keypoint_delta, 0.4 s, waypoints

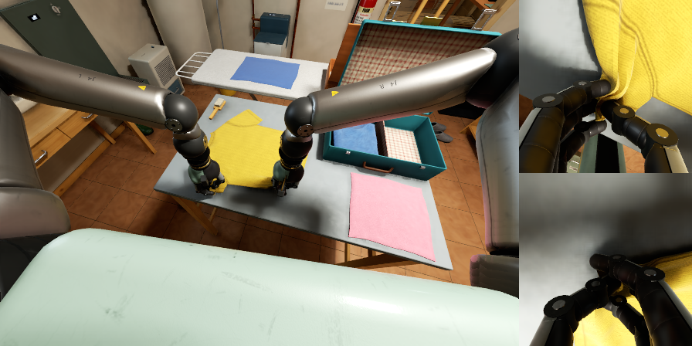R 88 546 280, 0 100 0, -96 0 27, 0, tips 0 6 140, 23 -6 143, 0 19 153, -23 -6 143. L -168 548 282, -1 100 -1, 97 1 22, 1, tips 0 4 143, 23 -4 145, 0 -14 147, -23 -4 144. Base. Head 8 58. Camera 576, 0 85 53, 100 0 0

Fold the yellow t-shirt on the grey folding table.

R500501499t500504498i500500500m500474490r500499500 L499502498496500500505500501t500493497i500500499m500511496r500500500
